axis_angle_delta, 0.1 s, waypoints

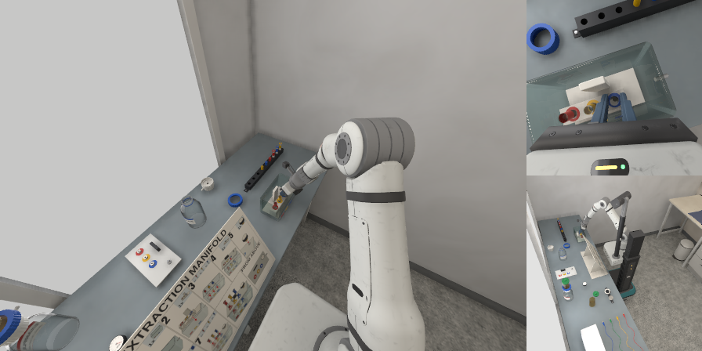R 505 398 76, 10 42 -90, 98 -22 1, 20. Base. Head 33 46. Camera -8 193 755, 59 37 -72, 54 -84 0

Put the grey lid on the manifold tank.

position: -0.1 0.1 3.2; rotation: -0.98 -0.17 -0.11 0.2
base: 0.0 0.0 0.0
head: -0.5 0.0
